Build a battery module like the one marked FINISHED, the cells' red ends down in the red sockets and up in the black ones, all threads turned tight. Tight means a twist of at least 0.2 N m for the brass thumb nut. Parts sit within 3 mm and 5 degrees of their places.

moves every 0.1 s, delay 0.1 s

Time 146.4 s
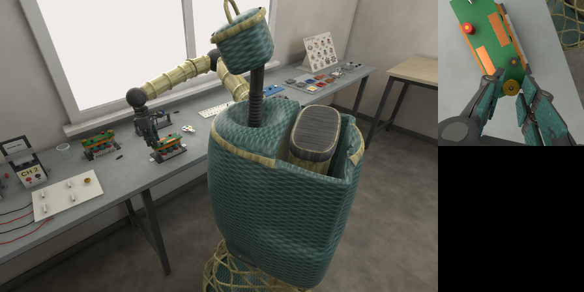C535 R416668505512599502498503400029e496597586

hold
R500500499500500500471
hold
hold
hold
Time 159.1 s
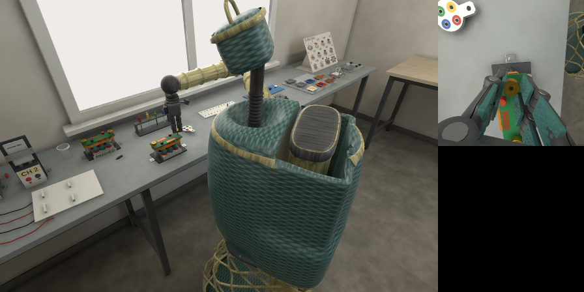C535 R443664527500600500531500405022e539611599

R500502500
R500502499
R500502499
R500502499
R500501500
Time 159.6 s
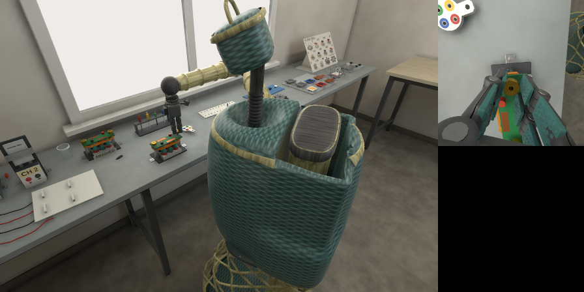C535 R443665527500600500531500405022e539611599

hold
hold
R500501499
R501503500500500501500
R501504500499500504500
R501502500498504507500
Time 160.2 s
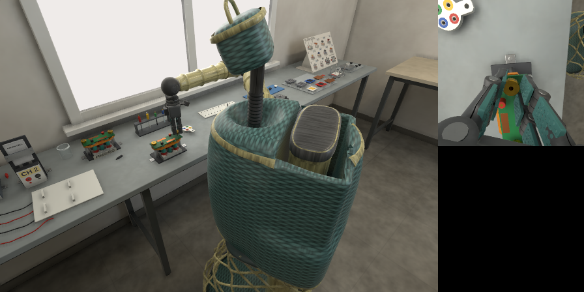C535 R443666527499600500531501405023e539611599

R501500500498521505500
R500499499497540501500
R500500500497549499500
R500500500497550500500e501499500
R500499500497550500500
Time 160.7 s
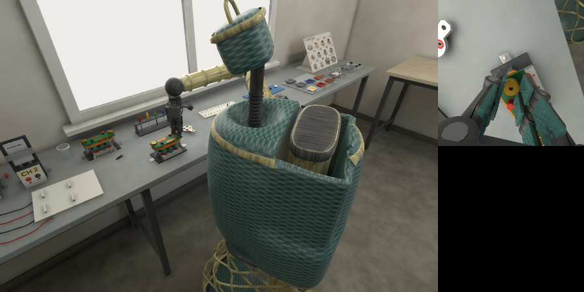C535 R443667527493600499481498402022e544612599

R500499500496550500500
R500499499496550499500e500499500
R500500499497550499500
R500500500497550499500
R500500499497549500500
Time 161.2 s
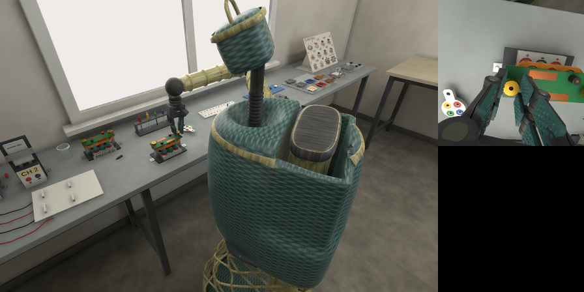C535 R443667527493600499409493458022e544611599

R500499499497550500500e500500500
R499499499496550500500
R500499499496550500500
R500499500496550500500
R500499499497550500500e500500500
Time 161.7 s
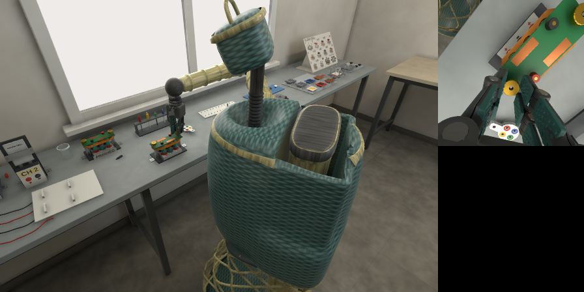C535 R443667527493600499413494549023e544610599

R500499499496550499500
R499499499496550499500
R500499500496550500500
R500499500496550500500
R500499500496551500500e501501500
